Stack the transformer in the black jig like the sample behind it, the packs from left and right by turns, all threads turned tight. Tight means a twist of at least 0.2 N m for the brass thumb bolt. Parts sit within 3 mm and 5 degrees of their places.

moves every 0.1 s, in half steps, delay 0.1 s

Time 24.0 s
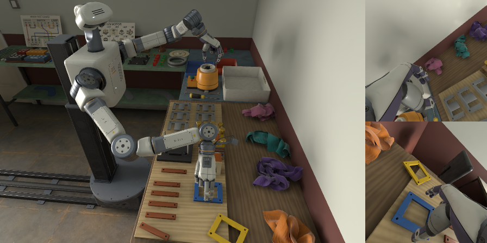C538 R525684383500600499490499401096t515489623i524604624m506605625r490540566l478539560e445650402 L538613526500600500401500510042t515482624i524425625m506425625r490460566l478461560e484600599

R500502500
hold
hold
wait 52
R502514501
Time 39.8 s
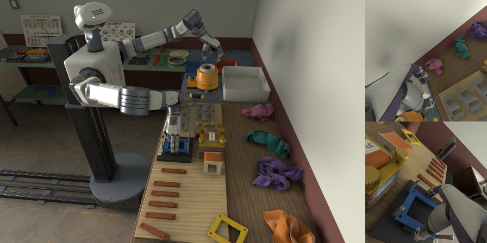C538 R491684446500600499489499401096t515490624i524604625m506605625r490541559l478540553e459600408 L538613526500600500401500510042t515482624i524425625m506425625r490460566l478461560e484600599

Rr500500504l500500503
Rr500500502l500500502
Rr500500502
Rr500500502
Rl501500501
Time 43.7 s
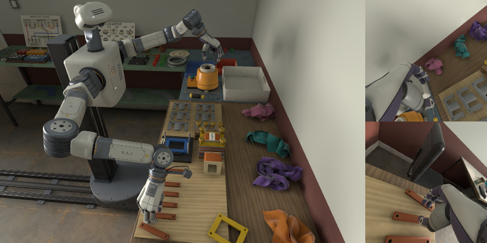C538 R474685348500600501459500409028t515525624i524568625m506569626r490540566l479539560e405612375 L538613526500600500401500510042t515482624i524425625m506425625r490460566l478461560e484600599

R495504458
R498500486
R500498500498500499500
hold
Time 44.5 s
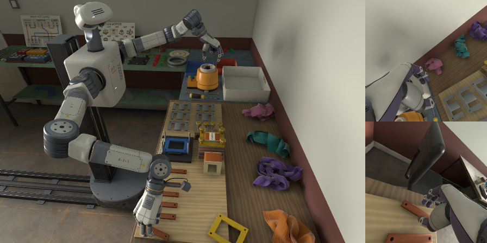C538 R474688343500600500458500409028t515525624i524568625m506569626r490540566l479539560e406613375 L538613526500600500401500510042t515482624i524425625m506425625r490460566l478461560e484600599

R499524502498502499500
R500518500
R502512501
hold
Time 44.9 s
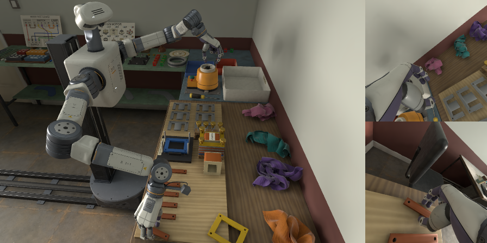C538 R474692343500600499457499410028t515525624i524568625m506569626r490540566l479539560e407614376 L538613526500600500401500510042t515482624i524425625m506425625r490460566l478461560e484600599

hold
R500502500t500505500i500496500m500494499
hold
Rt500505500i500496500
Rt500506499i500496500m500495500
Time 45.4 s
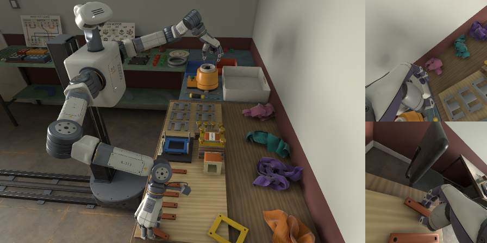C538 R474692343501600499457499410024t515527625i524566625m506565625r490540566l479539560e407614376 L538613526500600500401500510042t515482624i524425625m506425625r490460566l478461560e484600599

Rt500506499i500496500
Ri500496500m500498500
Rt501500500i500496500m500502500
Rt500503499i500499499m500498499
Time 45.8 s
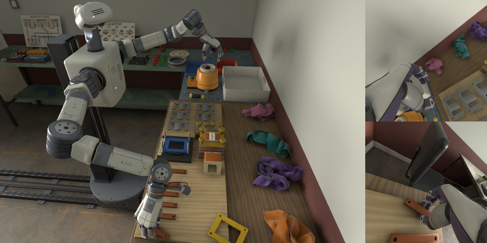C538 R474692343501600499457499410017t515530625i524562625m506562625r490540566l479539560e407614376 L538613526500600500401500510042t515482624i524425625m506425625r490460566l478461560e484600599

Rt501509497i499497498m500495498r500500498l500501498
Rt501516495i499494498m500492497r500500497l500500497
Rt502518495i499493498m500492497
Rr500500497l501500497
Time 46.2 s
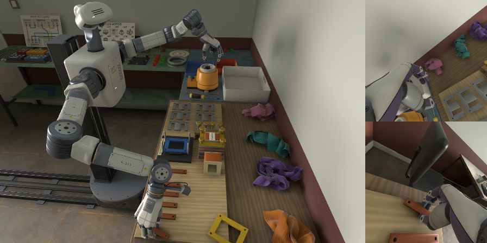C538 R474692343500600499457499410015t515531624i523561625m506561625r490540565l479539558e407614376 L538613526500600500401500510042t515482624i524425625m506425625r490460566l478461560e484600599

Rt501516495i499493498r500500497
Rt501515495m499492497l501501498
Rr500500497l500500498
R500500500
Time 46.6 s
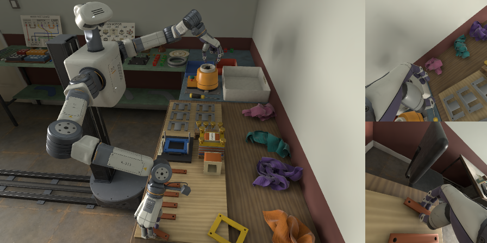C538 R474692343500600499457499410014t515532624i524561625m506561625r490540561l479540555e407614376 L538613526500600500401500510042t515482624i524425625m506425625r490460566l478461560e484600599

R500494500r500500497l500500498
R500482500
R500468500
R500462500t502512496i499495498r500501498l500501499
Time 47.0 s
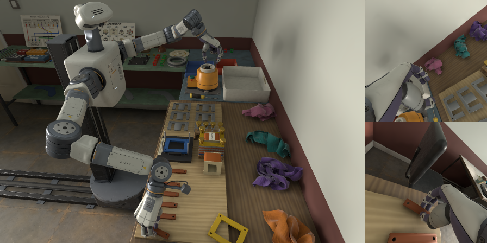C538 R474689343500600499457499410007t515536623i523558624m506558624r490540558l479540553e406614375 L538613526500600500401500510042t515482624i524425625m506425625r490460566l478461560e484600599

R500472500
R500486500
Rt502514496m500494498r499501499l500501499
hold
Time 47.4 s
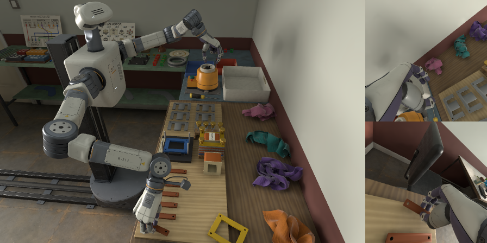C538 R474685343500600499457499410007t515536623i523558624m506558624r491541557l479541552e405613375 L538613526500600500401500510042t515482624i524425625m506425625r490460566l478461560e484600599

R502498505
R506496529500496500500t502514495i499495499m500493498r500502499
R514494561500492500500
R519494594502490501500
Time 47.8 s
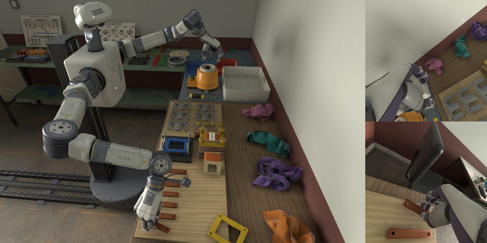C538 R475685347501600499459499409006t515536624i523558624m507558625r490542556l478541551e405613375 L538613526500600500401500510042t515482624i524425625m506425625r490460566l478461560e484600599

R522492616502490501500t502515494i499494498m499492496
R525490624500488500500
R524490625500486500500e544490509
R525490628502486501500e551484512
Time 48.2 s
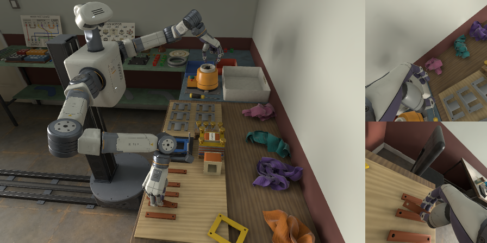C538 R479683370501600499466499406006t515536624i523557624m506557624r490543556l478541551e409613376 L538613526500600500401500510042t515482624i524425625m506425625r490460566l478461560e484600599

R526490626502488501500e564482518
R525490628502488501500
R526490626502486501500
R524492625502486501500
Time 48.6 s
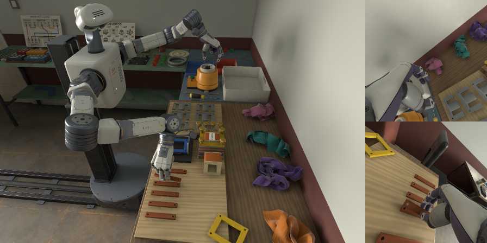C538 R484681397501600499475499403006t515536624i523557624m506557624r490543556l478541551e421610379 L538613526500600500401500510042t515482624i524425625m506425625r490460566l478461560e484601598

R524492625502486501500
R523492618502488501500e586490548
R520492606502490501500e577488548
R515502577502494501500
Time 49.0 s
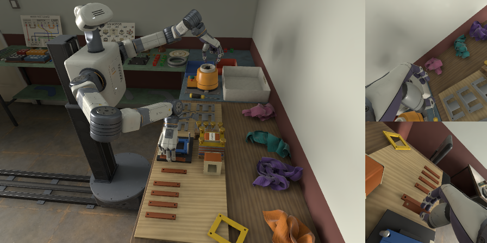C538 R488680421500600500484500401006t515536624i523557624m506557624r490543556l478541551e438608388 L538613526500600500401500510042t515482624i524425625m506425625r490460566l478461560e484600598

R509510548502496501500
R504510520
hold
hold
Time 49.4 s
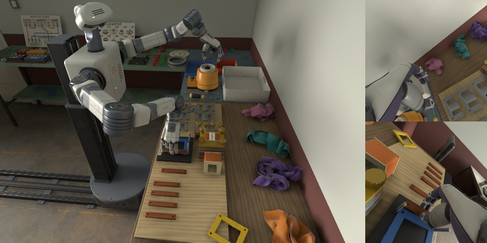C538 R490681430499600500487500401006t515536624i523557624m506557624r490543556l478541551e447608394 L538613526500600500401500510042t515482624i524425625m506425625r490460566l478461560e484600599

R500498500
R499498502
R500498509499500497500
R500498515
R500498520
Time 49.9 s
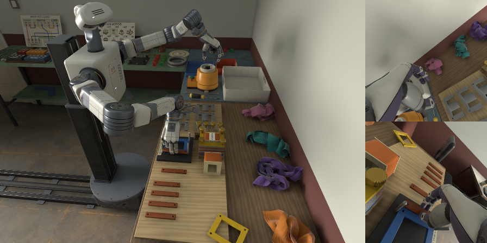C538 R490681432501600500487500401006t515536624i523557624m506557624r490543556l478541551e447608394 L538613526500600500401500510042t515482624i524425625m506425625r490460566l478461560e484600599

R502498521
R502500519
R502502514
R501506507
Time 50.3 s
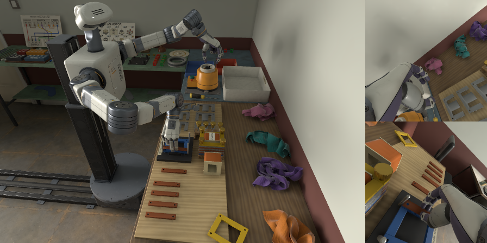C538 R490681436501600500487500401006t515536624i523557624m506557624r490543556l478541551e450609396 L538613526500600500401500510042t515482624i524425625m506425625r490460566l478461560e484600599

R499508502
R500508500
R500508500t502515495i499494498m500493497
Rt501509497i500498499m500497499r500499502l500500501
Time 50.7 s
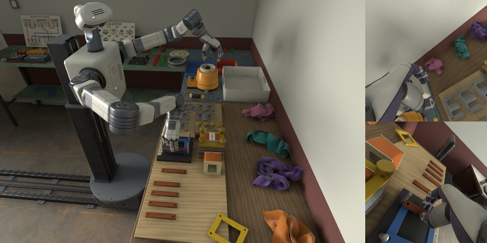C538 R491683436501600500487500401006t515536624i523557624m506557624r490543556l478541551e451610397 L538613526500600500401500510042t515482624i524425625m506425625r490460566l478461560e484600599

Rt501498499i500506500m500505500r500498506l501499503
Rt500490501i501511501m500510501r500499506l501498507
Rt500488501i500511501m500510501r500498508l500499504
Rt500487502r500499505
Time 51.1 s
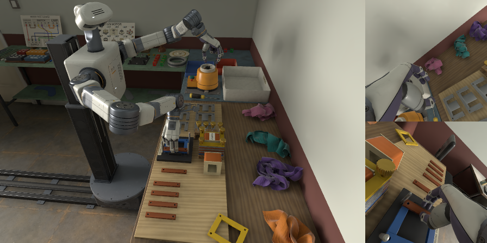C538 R490683436501600500487500401015t515534623i523564625m506564625r490541561l479540556e451610397 L538613526500600500401500510042t515482624i524425625m506425625r490460566l478461560e484600599

Rt500491501i500502500l500500502
Rt500498500
Rt500501500r500500501
Rl500500501
Rt500502500l500500501
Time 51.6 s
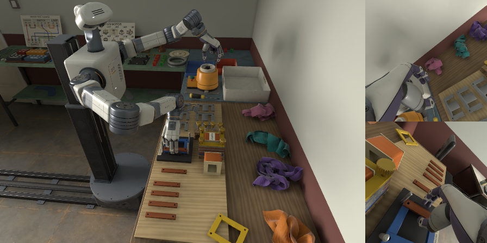C538 R490683436501600500487500401029t515524624i524568625m507569626r490540566l478540558e451610397 L538613526500600500401500510042t515482624i524425625m506425625r490460566l478461560e484600599

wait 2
R500484500
R501464498t500494500i500506500m500506500e498466504
R506442496t500482500i500518500m500518500e497440507
R514430493t500481500i500519500m500519500e491434505
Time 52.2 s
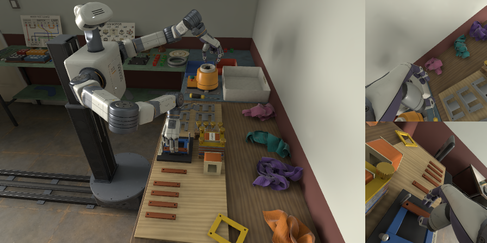C538 R491678436501600500487500401033t515523625i524571625m507572626r490540566l478540559e450603397 L538613526500600500401500510042t515482624i524425625m506425625r490460566l478461560e484600599

R535422481e490430508
R555422466e490440508
R575434455500498500500e499462513
R589452449
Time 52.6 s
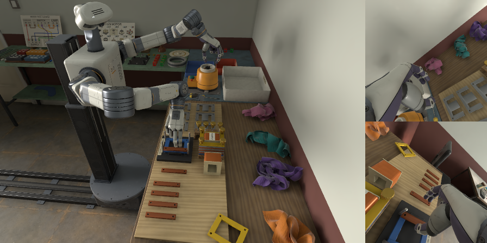C538 R497664432501600500487500401066t515506625i524588625m507588626r490540566l478540559e448593398 L538613526500600500401500510042t515482624i524425625m506425625r490460566l478461560e484600599

R601474443
R602496441498498499500
R598522444e538516533
R584540450498498499500
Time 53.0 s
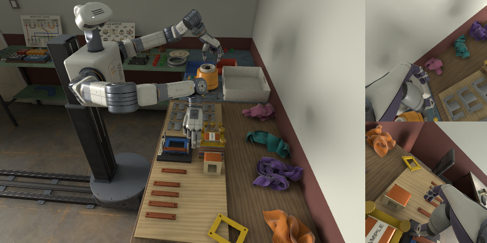C538 R519658419500600500488500401068t515505624i524588625m507588626r490540566l478540559e454593404 L538613526500600500401500510042t515482624i524425625m506425625r490460566l478461560e484600599

R566548462
R543546473
R522530486e513528506
hold
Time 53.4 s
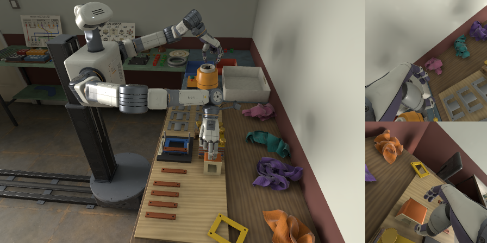C538 R532667412500600500489500401068t515505624i524588625m507588626r490540566l478540559e459599408 L538613526500600500401500510042t515482624i524425625m506425625r490460566l478461560e484600599

R500502500
R499500502500500500500
hold
hold
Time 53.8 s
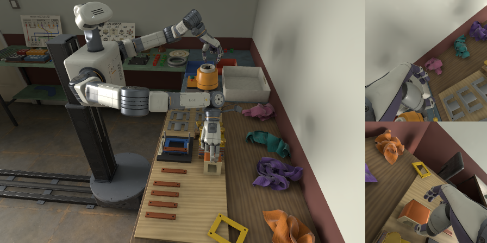C538 R532667412500600500489500401068t515505624i524588625m507588626r490540566l478540559e459600408 L538613526500600500401500510042t515482624i524425625m506425625r490460566l478461560e484600599

R500516500
R499530502500498500500
R499538502
R500536500
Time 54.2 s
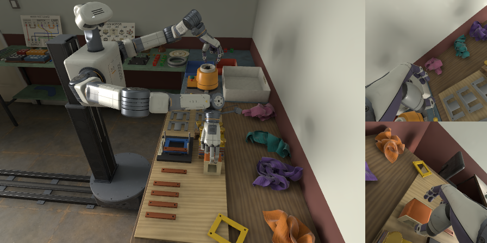C538 R532671412500600500490500401068t515505624i524588625m507588626r490540566l478540559e460602408 L538613526500600500401500510042t515482624i524425625m506425625r490460566l478461560e484600599

R500524500
hold
hold
hold
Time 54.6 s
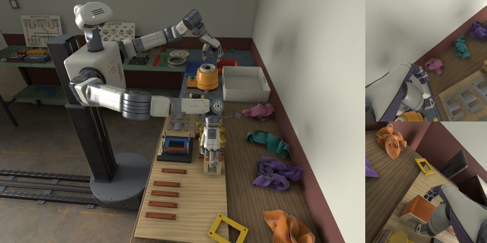C538 R532675412500600500490500401068t515505624i524588625m507588626r490540566l478540559e460604408 L538613526500600500401500510042t515482624i524425625m506425625r490460566l478461560e484600599

Rt500506500i500494500m500495500
hold
Ri500494500m500495500
Rt500504500i500495500m500495500
Rt500504500i500495500m500495500
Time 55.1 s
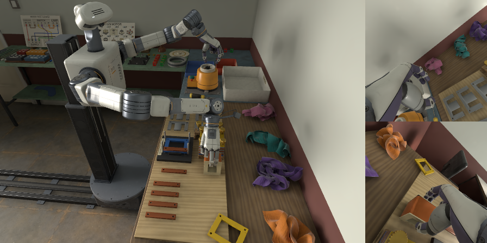C538 R532675412500600500490500401057t515511624i524582625m507584626r490540566l478540559e460604408 L538613526500600500401500510042t515482624i524425625m506425625r490460566l478461560e484600599

Rt500504500i500500501m500494500
Rt500499500i500499500m500499499
Rt501513498i499493499m500493498r500500498l501500499
Rt502528495i499485498m499487497r500500497l501500498
Rt503537490i498481497m499481495
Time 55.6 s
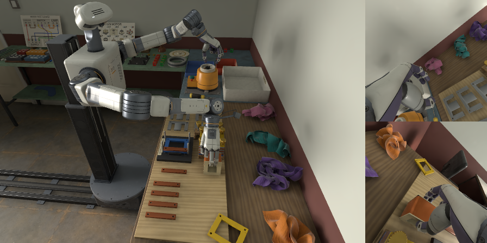C538 R532675412500600500490500401052t515514624i524580625m507581625r490540565l479540559e460604408 L538613526500600500401500510042t515482624i524425625m506425625r490460566l478461560e484600599

Rr500500497l501500497
Rt503537489i498479496m500480494r500500497
Ri499479496l500500498
Rr500500497l500500498
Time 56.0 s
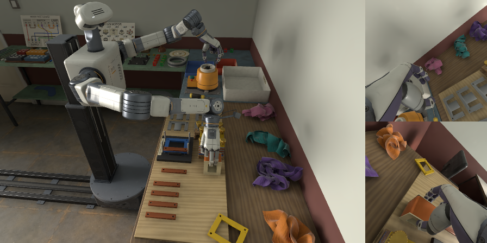C538 R532675412500600500490500401049t515515624i523580625m507580625r490540561l479540555e460604408 L538613526500600500401500510042t515482624i524425625m506425625r490460566l478461560e484600599

hold
R500488500r500500497l500501498
R500468500
R498442504
R491416509500500500500r500501498l500501498e488458497
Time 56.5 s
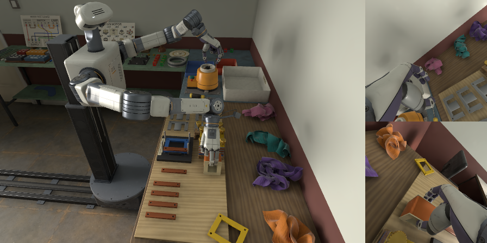C538 R532673412500600500490500401049t515515624i524580625m507580625r490540558l479541553e460602408 L538613526500600500401500510042t515482624i524425625m506425625r490460566l478461560e484600599

R484394515e484448497
R480386515e482448496
R478392519r499501499e482452496
R473404525e481454498
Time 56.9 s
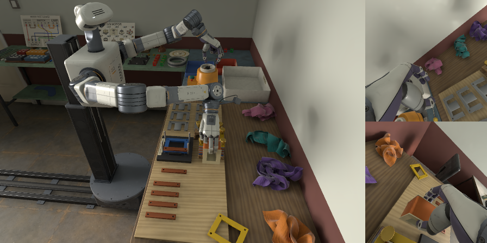C538 R530656415500600500490500401049t515515624i524580625m507580625r491541557l478541551e457595407 L538613526500600500401500510042t515482624i524425625m506425625r490460566l478461560e484600599

R461426537e479458497
R444454551r500502500e477456498
R429476564e477458498
R423488568e479456503
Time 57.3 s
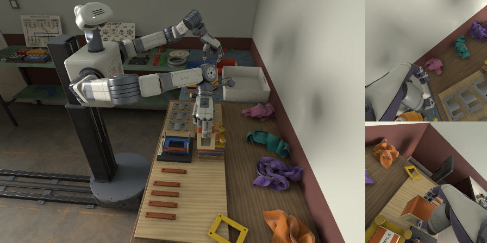C538 R522642422500600500490500401049t515515624i524580625m507580625r490542556l478541551e453586406 L538613526500600500401500510042t515482624i524425625m506425625r490460566l478461560e484600599

R423498568e485466504
R425510569e490474507
R427524568e496474514
R429536564e504480520
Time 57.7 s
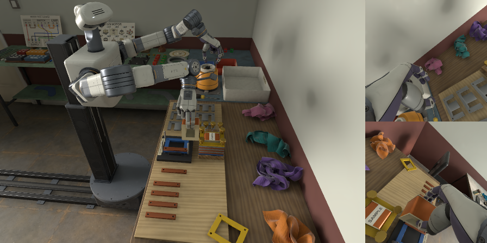C538 R506643435500600500490500401049t515515624i524580625m507580625r490543556l478541551e449579406 L538613526500600500401500510042t515482624i524425625m506425625r490460566l478461560e484600599

R439548556e514496517
R452562542e521516512
R470568528e525524512
R485560513e521526507
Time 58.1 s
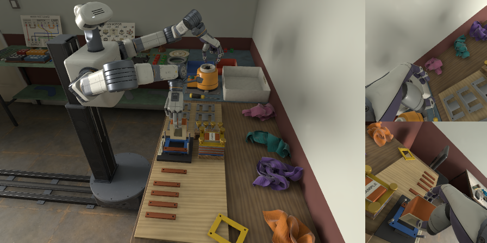C538 R493656447500600500490500401049t515515624i524579625m507580625r490543556l478541551e453580410 L538613526500600500401500510042t515482624i524425625m506425625r490460566l478461560e484600599

R493538506e514518504
R497512503e505508502
Re498498499
hold
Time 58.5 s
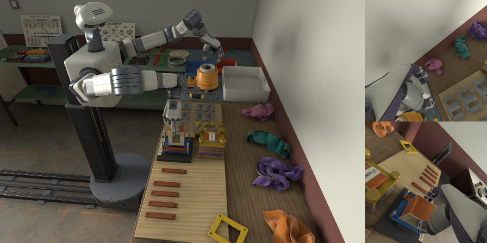C538 R492664448500600500490500401049t515515624i524579625m507580625r490543556l478541551e455582411 L538613526500600500401500510042t515482624i524425625m506425625r490460566l478461560e484600599

hold
hold
hold
hold
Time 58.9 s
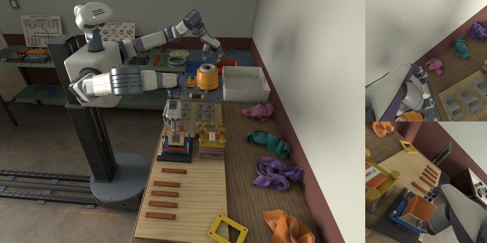C538 R492663448500600500490500401049t515515624i524579625m507580625r490543556l478541551e455582411 L538613526500600500401500510042t515482624i524425625m506425625r490460566l478461560e484600599

hold
R496500498500502500500
R495508496
R496508494501502503500
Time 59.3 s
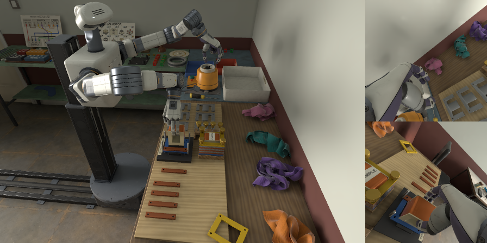C538 R492664448500600500489500401049t515515624i524579625m507580625r490543556l478541551e455582411 L538613526500600500401500510042t515482624i524425625m506425625r490460566l478461560e484600599

R498500490
R498494490
R498492490
R498492495
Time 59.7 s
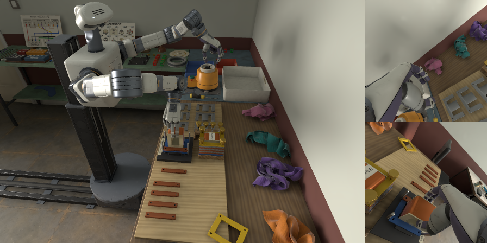C538 R491666446498600501488500401049t515515624i524579625m507580625r490543556l478541551e454584409 L538613526500600500401500510042t515482624i524425625m506425625r490460566l478461560e484600599

R498494499
hold
hold
hold
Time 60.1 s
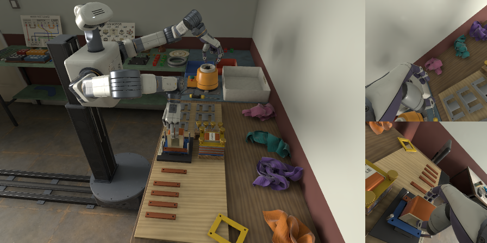C538 R491666445498600501488500401049t515515624i524579625m507580625r490543556l478541551e454584409 L538613526500600500401500510042t515482624i524425625m506425625r490460566l478461560e484600599

R497494501
R499500502
R499504502
R499504502
R497506501498500499500
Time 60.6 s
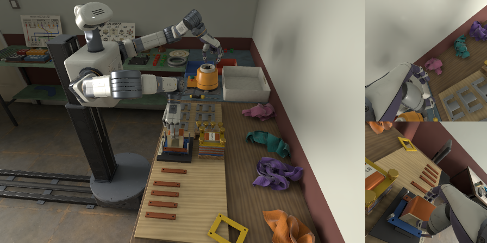C538 R491667445499600501488500401049t515515624i524579625m507580625r490543556l478541551e454585409 L538613526500600500401500510042t515482624i524425625m506425625r490460566l478461560e484600599

R497492501500500500500
hold
hold
hold
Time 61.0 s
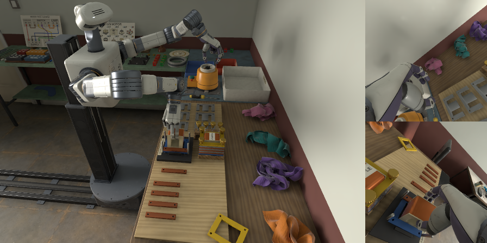C538 R491667445498600501488500401049t516515624i524579625m507580625r490543556l478541551e454585409 L538613526500600500401500510042t515482624i524425625m506425625r490460566l478461560e484600599

hold
hold
R498490499
R497486501
R497486501
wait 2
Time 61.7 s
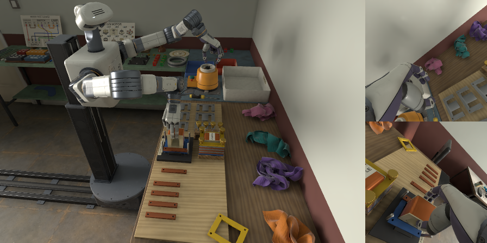C538 R491666445498600501488500401049t516515624i524579625m507580625r490543556l478541551e454584409 L538613526500600500401500510042t515482624i524425625m506425625r490460566l478461560e484600599

R500492500
R500492500499500497500
hold
R499492502499498497500
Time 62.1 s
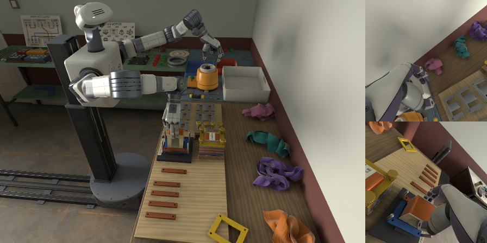C538 R491666445499600500488500401049t516515624i524579625m507580625r490543556l478541551e454584409 L538613526500600500401500510042t515482624i524425625m506425625r490460566l478461560e484600599

hold
hold
R500494500
R500498500t504537489m498480495r500500499
